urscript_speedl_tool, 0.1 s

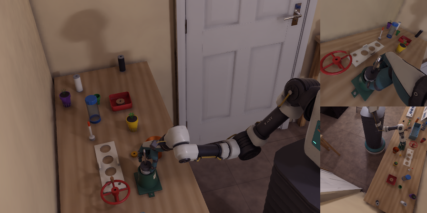R -115 1147 1004, -29 92 -26, -65 0 76, 38, tips 15 11 124, 14 83 125, 7 43 73, -10 41 63, -22 40 57. Base. Camera 2097, -3 64 77, 100 5 0

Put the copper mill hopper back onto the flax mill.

speedl(in_tool([-0.004, 0.000, -0.092, 0.00, 0.00, 0.00]), a=5)
rq_move(154)
set_thumb([0.000, 0.000, 0.000])
set_index([0.000, 0.000, 0.000])
set_middle([0.000, 0.004, 0.012])
set_ring([0.000, 0.001, 0.011])
set_little([0.000, 0.000, 0.000])
set_base([0.000, 0.000, 0.00])
